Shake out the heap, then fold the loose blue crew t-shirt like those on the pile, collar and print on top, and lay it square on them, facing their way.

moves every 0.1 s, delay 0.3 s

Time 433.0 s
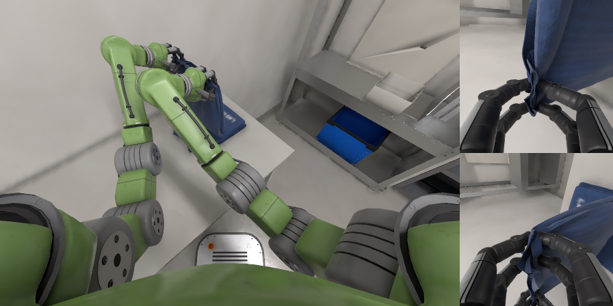C559 R485591380538549578468586461000t518490645i518506642m482506643r482489645e509597284 L450591419539549578468587462004t518508643i518488646m482489645r482507642e440599304 E500558

R519500517503500497500 L519500516503500497500
R519501516503500497500 L519500516504499497500i500540472
R519501516503499497500 L519501516503499497500
R519502515503499497500 L519502516503500497500
R519501516503500497500 L519501516503500497500
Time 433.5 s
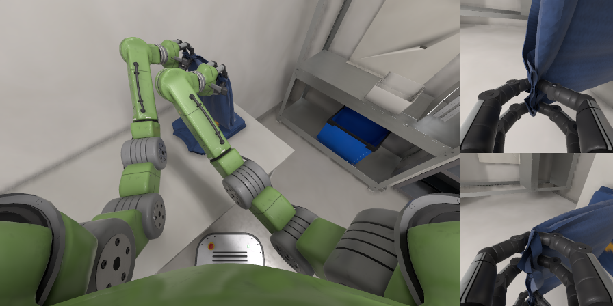C559 R495591390542543580474590466000t518490645i518505642m482506642r482489645e513600287 L459591428542542580474590466004t518508643i518488646m482489645r482507642e443598308 E500558

R519501516503500497500 L519502515503499497500
R519502516503500497500 L519502515503499496500
R520503515503500497500 L519503515503499496500
R519503515503499497500 L519503515503500497500
R519504516503499497500 L519503515503500497500
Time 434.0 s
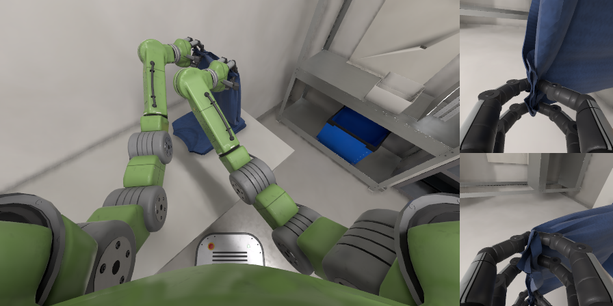C559 R504593399544537582479593470000t518490645i518505642m482506642r482489645e517602290 L469593438543537582479593470004t518508643i518488646m482489645r482507642e447596313 E500558

R520504516503500497500 L519503515503499497500
R520505515502500497500r500540472 L520503515503499497500
R519504514502500497500 L519504514502500497500
R515503511503499497500 L515503511502500497500
R511502508 L511501507
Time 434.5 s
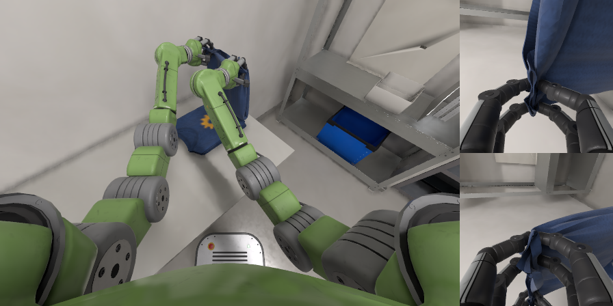C559 R514595408545531584484595474000t518490645i518505642m482506642r482489645e522605293 L478595447545530584484595474003t518508643i518488646m482489645r482507642e451592318 E500558

R506501503501500499500 L506500503501499499500
hold
hold
hold
hold
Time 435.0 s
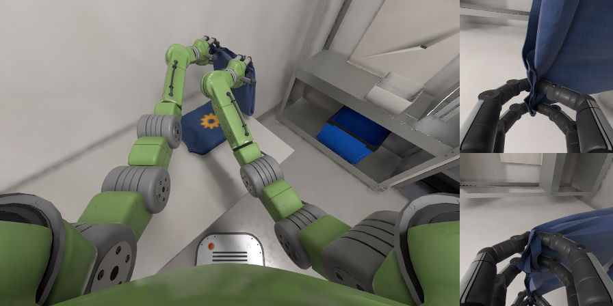C559 R518596412546528584487596476000t518490645i518505642m482506642r482489645e523606295 L483596451546528585487596476003t518507643i518488646m482489645r482507642e453588321 E500558

hold
L501498497
hold
L500497497
L500498497
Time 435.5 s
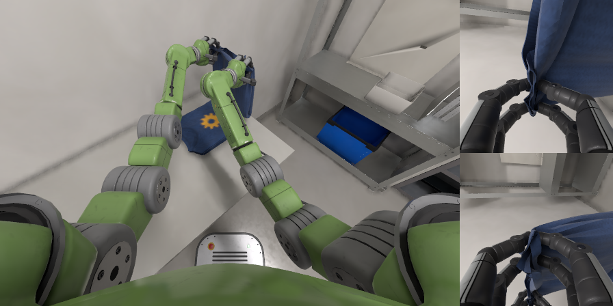C559 R518596412546528585487596476000t518490645i518505642m482506642r482489645e524606295 L483596451545528585487596476003t518507643i518488646m482489645r482507642e453588321 E500558

hold
hold
L501498498
hold
hold
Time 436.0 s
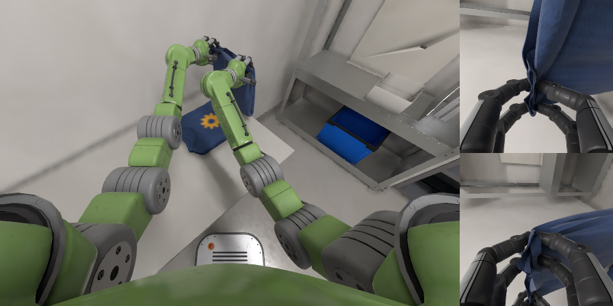C559 R519596412546528585487596476000t518490645i518505642m482506642r482489645e524606295 L483596451545528585487596476003t518507643i518488646m482489645r482507642e453589320 E500558

hold
hold
hold
hold
hold
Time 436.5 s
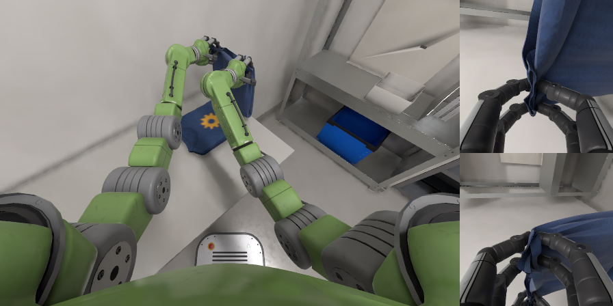C559 R518596412546528585487596476000t518490645i518505642m482506642r482489645e524606295 L483596451545528585487596476003t518507643i518488646m482489645r482507642e453589320 E500558

hold
hold
hold
hold
hold
hold
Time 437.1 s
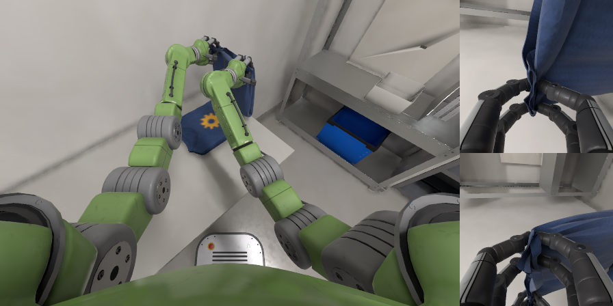C559 R518596412546528585487596476000t518490645i518505642m482506642r482489645e524606295 L483596451545528585487596476004t518507643i518488646m482489645r482507642e453589320 E500558

R499501497 L499501497
R496503494499500500500 L498503495499501500500
R492506491498501501500 L495506493
R490508489498501501500 L493508492498501501500
R489510489498501502500 L492511491498502501500
R490510489498501502500 L492509491498502502500
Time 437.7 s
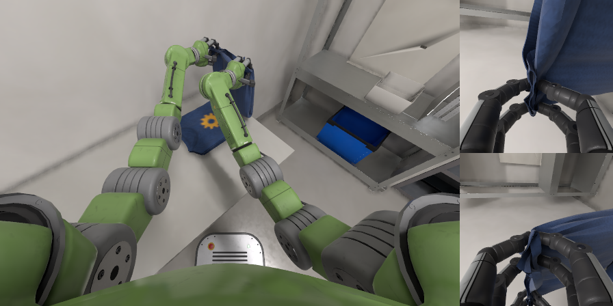C559 R517597411546529584487596475000t518490645i518505642m482506642r482489645e523606294 L482597450546529584486596475004t518507643i518488646m482489645r482507642e453589320 E500558

R490511489497501503500 L492512490497501503500
R491512490497502503500 L491511490497501503500
R492511491497502504500 L491511490497502503500
R491512490497501504500 L491511490497502503500
R491512490497501504500 L491512489497501504500
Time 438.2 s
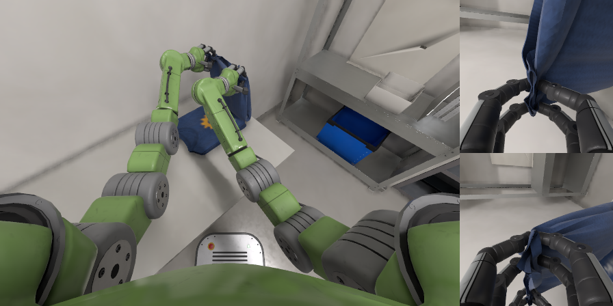C559 R511604406547535581481594471000t518490645i518505642m482506642r482489645e520607292 L477604446547535581481594471004t518507643i518488646m482489645r482507642e450594318 E500558

R491512490496502503500 L491511489497501504500
R491510490497502504500 L490511489497502504500
R491510490497501504500 L490510490497502503500
R491511489497501504500 L491511490497501504500
R491511489497502504500 L491510490497501504500
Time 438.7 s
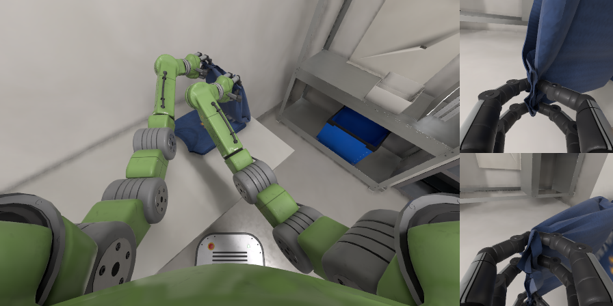C559 R506611401546543578474590466000t518490645i518505642m482506642r482489645e518607291 L472611441547542578474591466004t518508643i518488646m482489645r482507642e448597315 E500558

R491511490497502504500 L491510489497502504500
R490510490497502504500 L491510489497502504500
R490510490497501504500 L490511490496502504500
R491511490497501504500 L490511490496501504500
R491511490496502504500 L491510489497501504500
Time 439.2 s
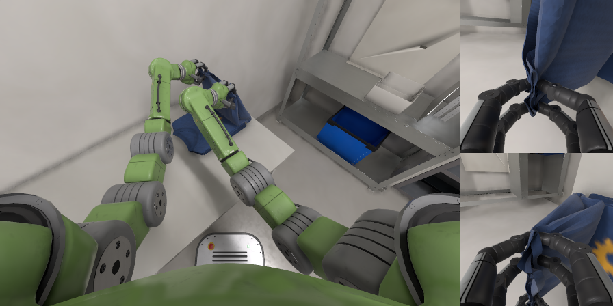C559 R501617397545549574467587463000t518490645i518505642m482506643r482489645e517607290 L467617436546549574468587463004t518508643i518488646m482489645r482507642e446599314 E500558

R491511489496502504500 L491511489497502504500t500477486
R491510489497501504500 L491510490497502504500
R491511490497501504500 L491511490497502504500
R491511491497502504500i500467477 L491511490497502504500
R491511491497502504500 L491511490497501503500
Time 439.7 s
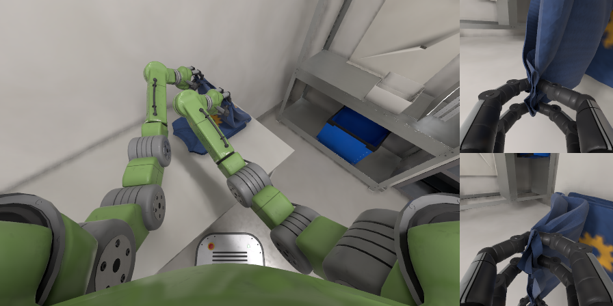C559 R495624391543557570460582458000t518490645i518506642m482506643r482489645e515607289 L461624431544557570460582459004t518508643i518488646m482490645r482507642e443601311 E500558

R491511490497502504500 L491511490497501503500
R492512490497501504500 L492511490496502504500
R492512490497501504500 L492511490496502504500
R492512490496501504500 L492511491497502504500
R491511490496502503500 L491512491497502504500t500476486m500538474
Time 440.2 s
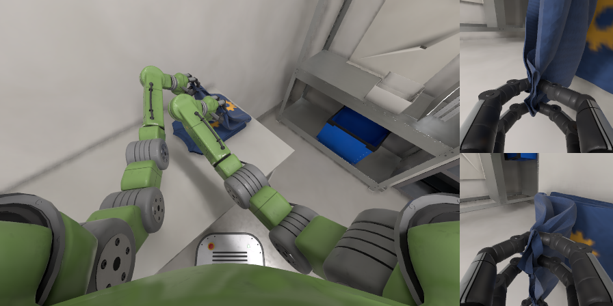C559 R490630387542563566454577456000t518490645i518506642m482506643r482489645e513607288 L456630427542562566454577456004t518508643i518489646m482490645r482507642e442603310 E500558

R491511491497502503500 L491512490497501504500
R491512491497502504500 L491512490497501504500r500466477
R492512490497501504500 L492511490497502504500
R492512490497501504500 L492511491496502504500m500538473
R493512491497501504500 L492511491497501503500
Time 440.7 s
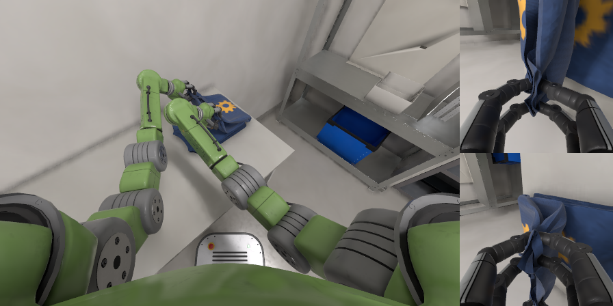C559 R485637383540569561448571453000t518490645i518506642m482507643r482489645e511607288 L451637422540569561448571453004t518508644i518489646m482490645r482507643e440604309 E500558

R494509492497501503500 L494509492498501503500
R495506494498501502500 L496507494498501502500
R498503496 L498503496t500475485
hold
R501499499
